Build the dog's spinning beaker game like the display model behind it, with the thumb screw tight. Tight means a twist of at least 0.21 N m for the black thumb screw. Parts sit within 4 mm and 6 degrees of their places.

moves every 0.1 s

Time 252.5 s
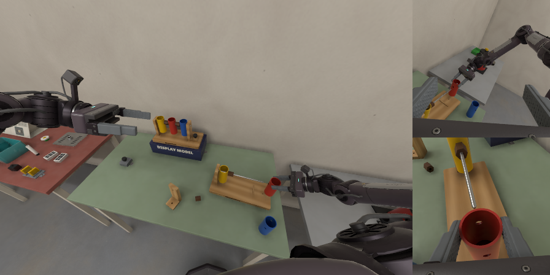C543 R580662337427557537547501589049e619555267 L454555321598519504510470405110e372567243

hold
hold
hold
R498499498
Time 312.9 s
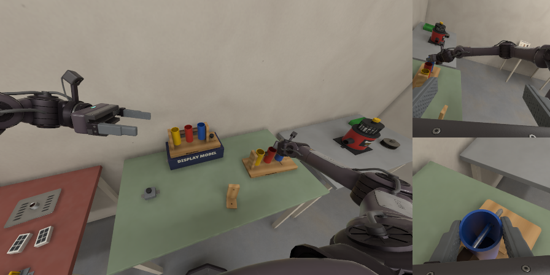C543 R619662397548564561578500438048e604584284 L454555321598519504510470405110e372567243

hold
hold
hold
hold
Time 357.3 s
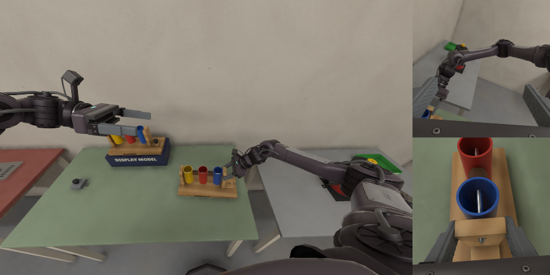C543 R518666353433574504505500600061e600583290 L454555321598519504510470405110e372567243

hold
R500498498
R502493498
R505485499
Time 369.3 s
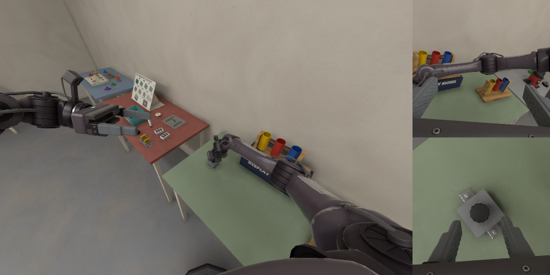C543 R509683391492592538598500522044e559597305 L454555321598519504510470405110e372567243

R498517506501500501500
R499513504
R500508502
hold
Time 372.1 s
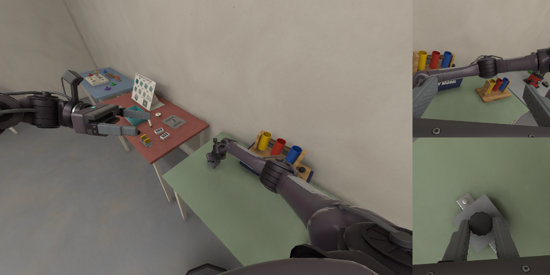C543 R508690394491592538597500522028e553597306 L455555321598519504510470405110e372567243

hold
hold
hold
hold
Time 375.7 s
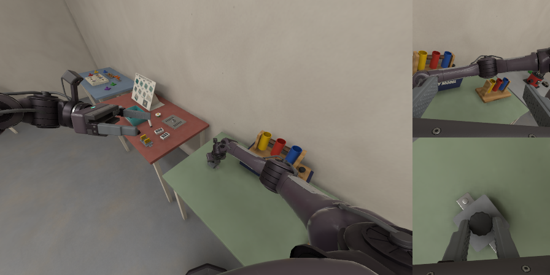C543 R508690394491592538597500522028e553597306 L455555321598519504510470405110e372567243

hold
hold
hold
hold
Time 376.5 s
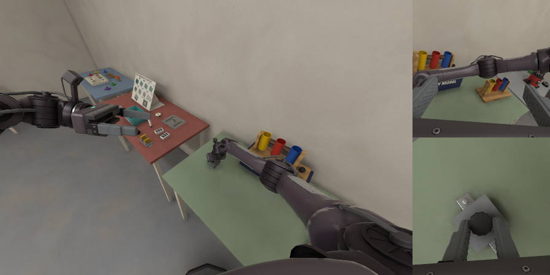C543 R508690394491592538597500522028e553597306 L455555321598519504510470405110e372567243

hold
hold
hold
R501493498
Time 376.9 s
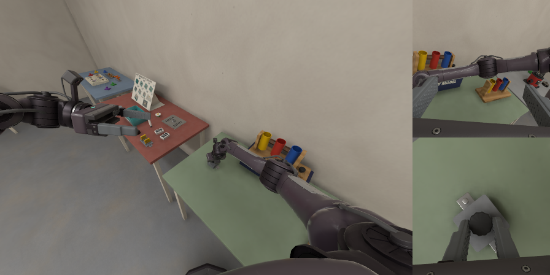C543 R508690394491592538597500522028e553597306 L455555321598519504510470405110e372567243

R501486498
R502477499500499500500
R503470498501497501500
R508468497504490502500
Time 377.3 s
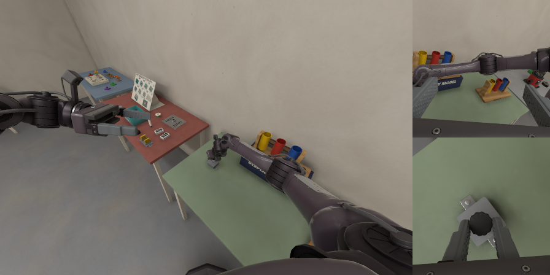C543 R509681393490592539597500524028e559595306 L455555320598519504510470405110e372567243

R514469494507482502500
R517470492509478504500
R517469491509476505500
R516469491509476506500
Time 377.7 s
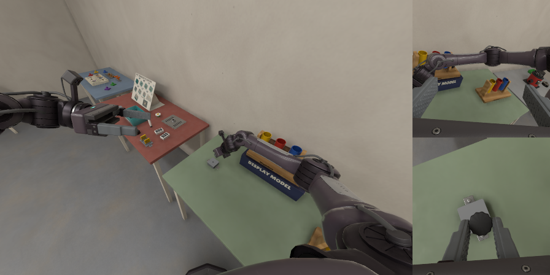C543 R515667391473586544585500553028e580591301 L454555320598519504510470405110e372567243

R515469491508476507500
R515469491507476508500
R515468491507476508500
R516469490506476508500
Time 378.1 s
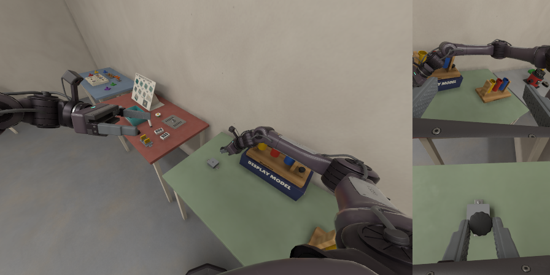C543 R522654387448576539560500580028e594584296 L454555321598519504510470405110e372567243

R516469489505477509500
R514471489504478509500
R512475490503481508500
R508482492502486505500
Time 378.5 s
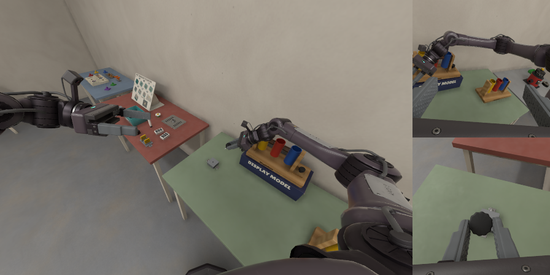C543 R528642383429566524532500595028e597578295 L454555321598519504510470405110e372567243

R505489494501492503500
R501494497500496502500
R500498498
hold
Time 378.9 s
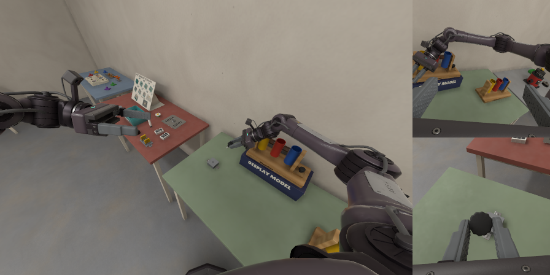C543 R529639382425564518524501597028e597576296 L454555321598519504510470405110e372567243

hold
hold
hold
R499499498
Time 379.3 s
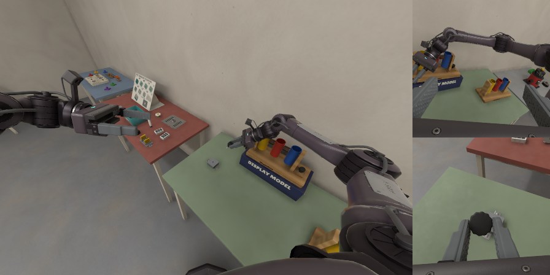C543 R529639382425564518524501597028e597576296 L454555321598519504510470405110e372567243

hold
hold
hold
hold
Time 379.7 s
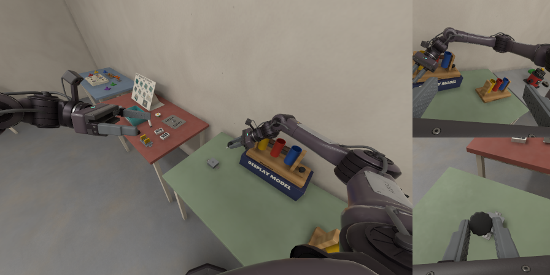C543 R529639382425564518524501597028e597576296 L454555321598519504510470405110e372567243

hold
hold
B499499499
B492497496
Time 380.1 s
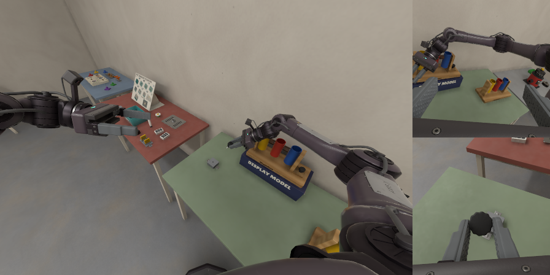C543 R529639382425564518524501597028e597576296 L454555321598519504510470405110e372567243

B482492490
R502497496501500500500 B470487482
B460482476
B452479472
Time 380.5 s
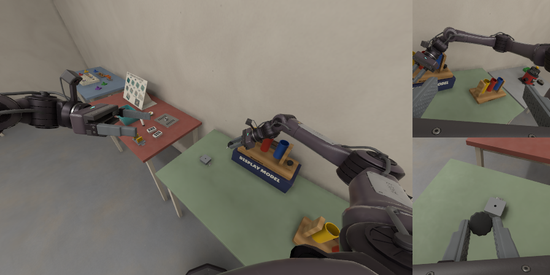C543 R530639381426564518524500597028e600576294 L455555319598518504510470405110e373567241

B446476469
B442475467
B441475466
B444476467
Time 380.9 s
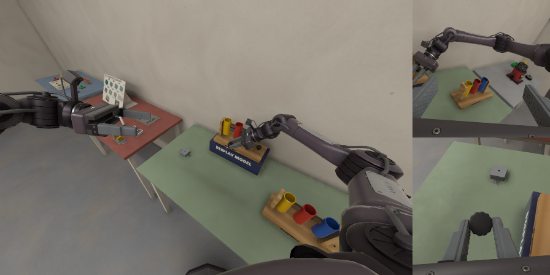C543 R529639382425564518524500597028e597576296 L454555320598519504510470405110e371567243

B447477469
B453480472
B461483477
B471487483
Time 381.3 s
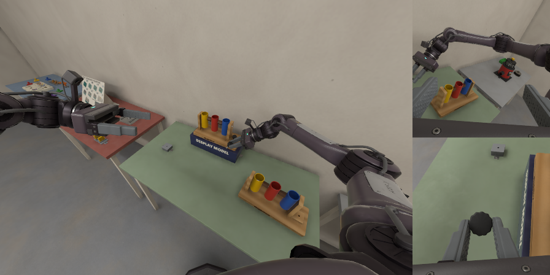C543 R529639383425564519524500597028e595576298 L454555321598519504510470405110e370567244

R496500500 B482492489
B492496495
B496495496
B491487491
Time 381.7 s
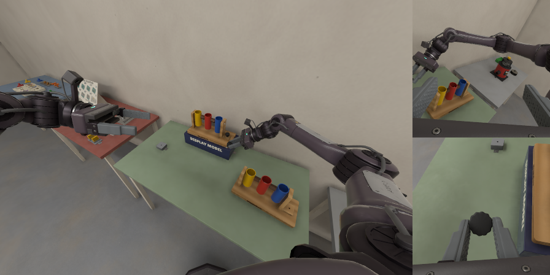C543 R528639383425564518524500597028e596577297 L454555322598519504510470405110e372567244

B482476484
B474467478
B468459473
B463454469
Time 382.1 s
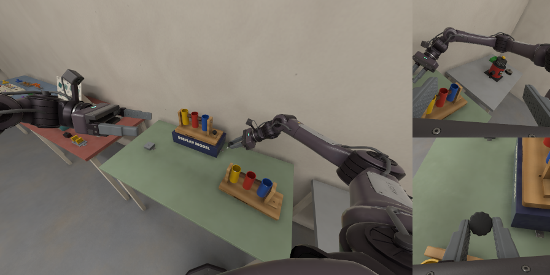C543 R531639381426564518524500597028e600576295 L456555320598519504510470405110e373567242

B461451467
B460451467
B461452468
B464455469
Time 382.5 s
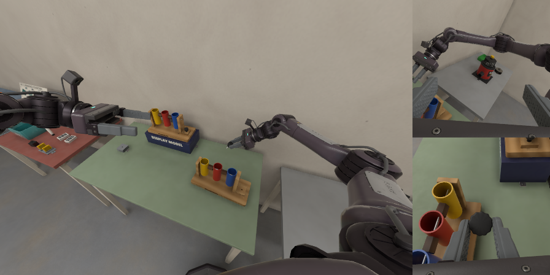C543 R529639382425564518524500597028e597576296 L454555321598519504510470405110e371567242

B468460472
B472465476
B479473481
B486482488
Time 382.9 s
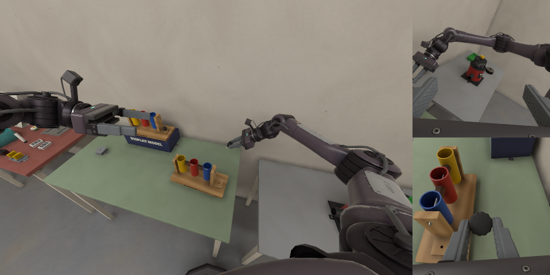C543 R528639382425564518524500597028e595576297 L454555321598519504510470405110e370567243

B494492495
hold
hold
hold
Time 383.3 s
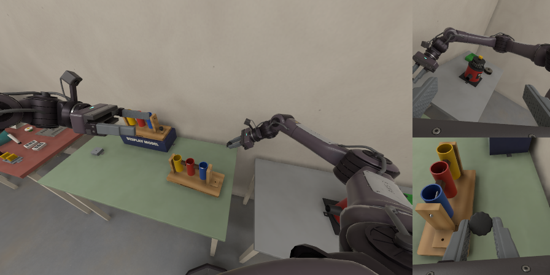C543 R528639382425564518524500597028e597576297 L453555321598519504510470405110e372567243

hold
hold
hold
hold
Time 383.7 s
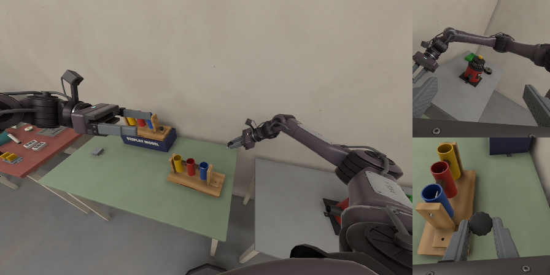C543 R529639382425564518524500597028e597576296 L454555320598519504510470405110e371567243

hold
hold
hold
hold
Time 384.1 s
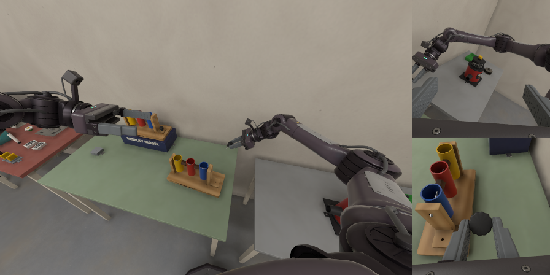C543 R529639382425564518524500597028e597576296 L454555321598519504510470405110e372567243

hold
hold
hold
hold
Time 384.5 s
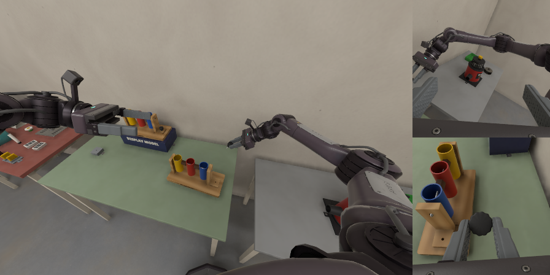C543 R529639382425564518524500597028e597576296 L454555321598519504510470405110e372567243

hold
hold
hold
hold
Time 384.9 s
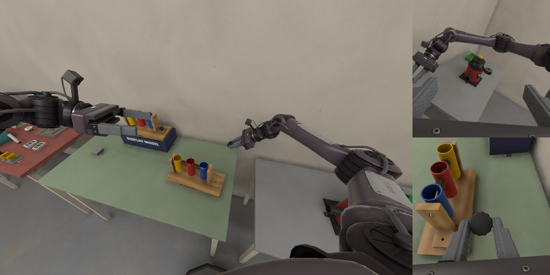C543 R529639382425564518524500597028e597576296 L454555321598519504510470405110e372567243

hold
R500499498
hold
hold
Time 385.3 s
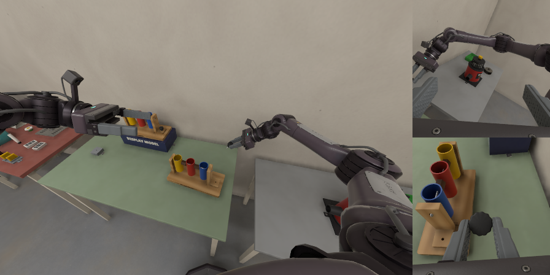C543 R529639382425564518524500597028e597576296 L454555321598519504510470405110e372567243

hold
hold
hold
hold
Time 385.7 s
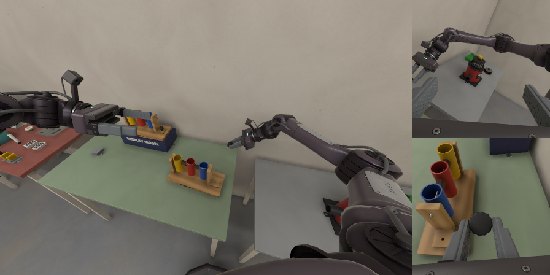C543 R529639382425564518524500597028e597576296 L454555321598519504510470405110e372567243

hold
hold
hold
hold
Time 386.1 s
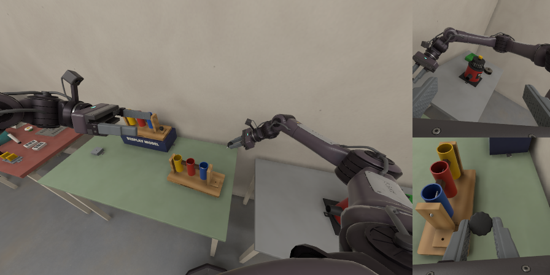C543 R529639382425564518524500597028e597576296 L454555321598519504510470405110e372567243

hold
hold
hold
hold
